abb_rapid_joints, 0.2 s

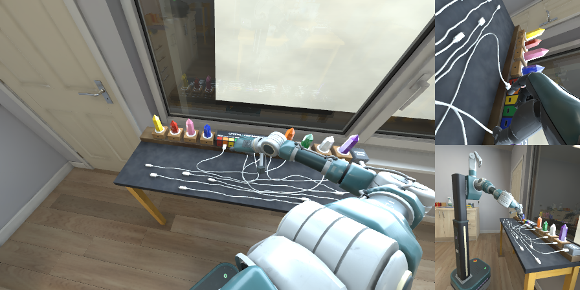R joints -31 64 14 108 61 -32 -34, 450 -422 95, 32 -31 -90, 79 61 7, 44, tips 15 6 122, 15 87 123, 6 44 74, -10 41 66, -21 39 59. Torso joints 774. Base. Head -35 48. Camera 116 -51 694, 55 -38 -75, -57 -82 0
MoveAbsJ [-30.8,63.9,13.6,108.0,60.7,-31.9,-34.2], vmax, fine, tool0;
g_MoveTo 44.5;
Set_thumb [15.1,5.9,122.1];
Set_index [14.9,87.1,123.3];
Set_middle [6.4,43.6,74.0];
Set_ring [-9.9,40.6,65.9];
Set_little [-21.5,39.3,59.2];
Set_torso [774.2];
Set_base [0.0,0.0,0.0];
Set_head [-34.9,48.0];

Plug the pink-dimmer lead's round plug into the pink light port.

MoveAbsJ [-15.5,55.8,4.1,109.7,46.9,-41.2,-17.9], vmax, fine, tool0;
g_MoveTo 30.5;
Set_thumb [16.1,15.9,107.1];
Set_index [15.9,77.1,107.3];
Set_middle [6.4,43.5,74.0];
Set_ring [-10.0,40.6,65.4];
Set_little [-21.4,39.3,59.0];
Set_base [0.1,-0.1,0.0];
